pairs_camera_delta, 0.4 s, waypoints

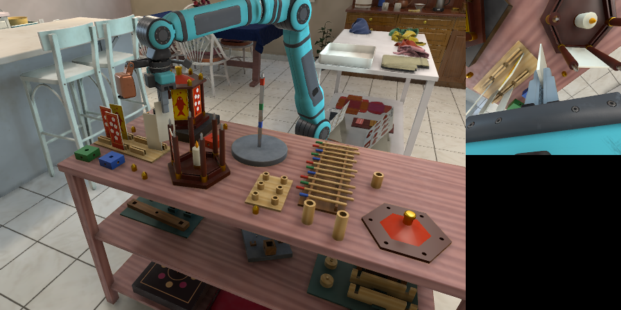R -214 -147 996, 0 86 51, 55 43 -72, 3. Camera 1336, 0 -86 -51

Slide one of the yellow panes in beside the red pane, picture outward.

position x=+33 y=+22 z=+7 rotation rx=+0.1 ry=-12.3 rz=-7.3 grip=-3
